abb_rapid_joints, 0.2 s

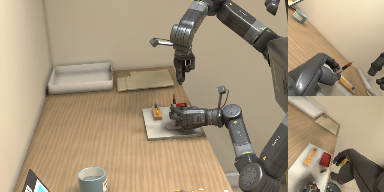R joints 140 24 -119 104 -67 109 -18, 438 -186 177, 0 0 -100, -11 -99 0, 26, tips 15 26 124, 24 67 126, 7 67 125, -10 40 66, -21 39 59. L joints 43 13 -74 118 -38 -71 152, 466 -115 82, 55 -83 -9, -83 -55 0, 6, tips 16 -35 124, 24 -56 126, 6 -57 125, -10 -43 56, -22 -42 51. Torso joints 183. Base. Camera 558 1551 741, 1 -94 -34, -100 1 -6
T_ROB_R: MoveAbsJ [140.2,23.9,-119.3,104.0,-67.0,108.7,-18.5], vmax, fine, tool0;
T_ROB_R: g_MoveTo 26.1;
T_ROB_R: Set_thumb [15.1,26.0,124.1];
T_ROB_R: Set_index [23.9,67.4,125.7];
T_ROB_R: Set_middle [6.8,66.9,125.3];
T_ROB_R: Set_ring [-10.1,39.9,65.9];
T_ROB_R: Set_little [-21.4,39.3,59.2];
T_ROB_L: MoveAbsJ [43.4,12.8,-73.7,118.4,-38.2,-70.8,152.3], vmax, fine, tool0;
T_ROB_L: g_MoveTo 6.3;
T_ROB_L: Set_thumb [15.5,-35.5,123.9];
T_ROB_L: Set_index [24.0,-56.3,126.3];
T_ROB_L: Set_middle [5.6,-57.2,125.3];
T_ROB_L: Set_ring [-10.3,-42.8,55.8];
T_ROB_L: Set_little [-22.1,-42.2,50.7];
Set_torso [182.9];
Set_base [0.0,0.0,0.0];

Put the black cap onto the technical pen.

T_ROB_R: MoveAbsJ [140.6,29.6,-118.4,115.5,-78.5,103.3,-31.4], vmax, fine, tool0;
T_ROB_R: g_MoveTo 26.3;
T_ROB_R: Set_thumb [15.1,26.4,124.1];
T_ROB_R: Set_index [24.2,67.6,125.7];
T_ROB_R: Set_ring [-10.1,39.8,66.0];
T_ROB_R: Set_little [-21.1,39.3,59.1];
T_ROB_L: MoveAbsJ [43.4,12.7,-73.7,118.4,-38.2,-70.9,152.2], vmax, fine, tool0;
T_ROB_L: g_MoveTo 0.0;
T_ROB_L: Set_thumb [19.4,-57.3,114.9];
T_ROB_L: Set_index [21.0,-42.4,120.9];
T_ROB_L: Set_middle [5.8,-48.6,121.2];
T_ROB_L: Set_ring [-10.7,-42.3,55.7];
T_ROB_L: Set_little [-21.4,-41.4,51.4];
